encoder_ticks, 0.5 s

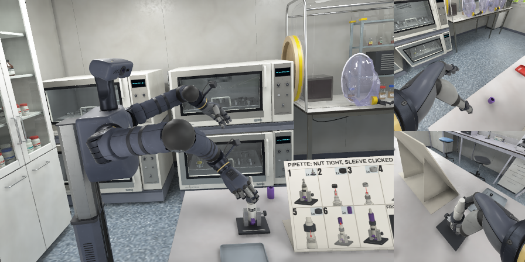R joints 107 40 -126 115 -130 83 -15, 568 -244 1031, 44 14 -88, 30 -95 0, 33, tips 15 21 124, 24 69 126, 6 70 125, -10 42 56, -22 41 51. L joints 105 23 -84 111 62 -115 153, 544 71 1244, 49 -23 -84, -42 -91 0, 96, tips 15 12 123, 21 -106 124, 4 -106 125, -13 -107 122, -28 -104 102. Torso joints 778. Base. Camera 326 -1211 1554, 6 97 -25, 99 -9 -8
3263,2507,610,3353,568,2995,1876,33,15,21,124,24,69,126,6,70,125,-10,42,56,-22,41,51,3248,2305,1088,3306,2749,739,3789,96,15,12,123,21,-106,124,4,-106,125,-13,-107,122,-28,-104,102,778,0,0,2048

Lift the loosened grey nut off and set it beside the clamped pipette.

3257,2759,620,3344,501,2485,1227,18,16,40,120,23,59,124,6,62,123,-11,42,56,-21,41,51,3247,2308,1087,3308,2748,740,3789,96,15,12,123,21,-106,124,4,-106,125,-13,-107,122,-28,-104,102,778,0,0,2048
